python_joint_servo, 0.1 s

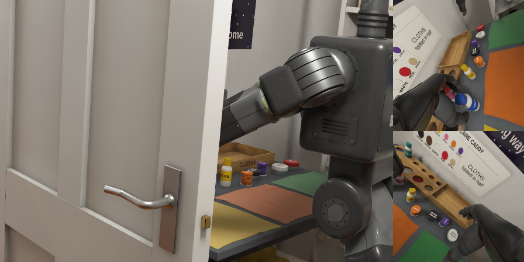R joints 28 101 -39 125 67 -44 42, 372 -410 189, 0 0 -100, 100 0 0, 96, tips 15 -12 123, 21 106 124, 4 106 125, -13 107 122, -28 104 102. L joints 55 12 -67 93 46 -69 15, 445 -97 96, 0 1 -100, -57 82 1, 56, tips 15 -11 124, 23 -83 125, 7 -82 125, -10 -40 66, -21 -40 59. Torso joints 350. Base. Camera -520 1343 537, 57 -80 -20, -80 -59 8
right.servo_j([0.484, 1.770, -0.688, 2.190, 1.166, -0.768, 0.738])
right.gripper.move(0.096)
right.move_thumb(0.015, -0.012, 0.123)
right.move_index(0.021, 0.106, 0.124)
right.move_middle(0.004, 0.106, 0.125)
right.move_ring(-0.013, 0.107, 0.122)
right.move_little(-0.028, 0.104, 0.102)
left.servo_j([0.963, 0.206, -1.168, 1.632, 0.801, -1.197, 0.264])
left.gripper.move(0.056)
left.move_thumb(0.015, -0.011, 0.124)
left.move_index(0.023, -0.083, 0.125)
left.move_middle(0.007, -0.082, 0.125)
left.move_ring(-0.010, -0.040, 0.066)
left.move_little(-0.021, -0.040, 0.059)
torso.move(0.350)
base.move(0.000, 0.000, 0.000)

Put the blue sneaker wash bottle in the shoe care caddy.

right.servo_j([0.483, 1.769, -0.689, 2.189, 1.164, -0.767, 0.739])
left.servo_j([0.925, 0.207, -1.189, 1.598, 0.773, -1.143, 0.248])
left.move_little(-0.022, -0.040, 0.059)
